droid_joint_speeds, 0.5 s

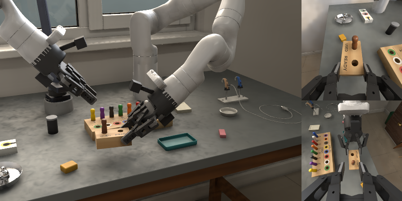R joints -27 32 -66 139 -20 -10 61, 370 -50 176, 29 62 -73, 91 -41 1, 36. L joints -20 64 -48 105 -13 34 112, 419 33 65, -27 -72 -64, -93 36 0, 49. Camera 1147 -389 457, -78 53 -34, 57 82 0

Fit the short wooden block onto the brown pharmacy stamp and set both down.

[-0.11, -0.54, 0.04, -0.28, -0.10, 0.79, -0.13, 0.58, 0.00, 0.16, 0.06, -0.07, 0.07, -0.03, 0.07, 0.54]
